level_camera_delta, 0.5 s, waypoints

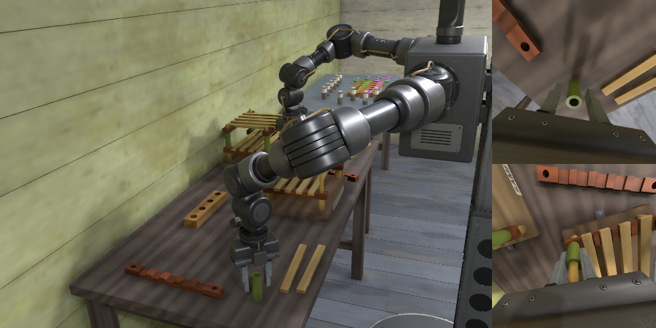R 145 578 1608, 0 100 0, 89 0 -46, 22. L -13 668 896, 0 100 0, 95 0 30, 44. Base. Camera 715, -2 37 93, 100 6 0

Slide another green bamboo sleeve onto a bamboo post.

R500501500500501500518 L500500500500500500456 B500500500
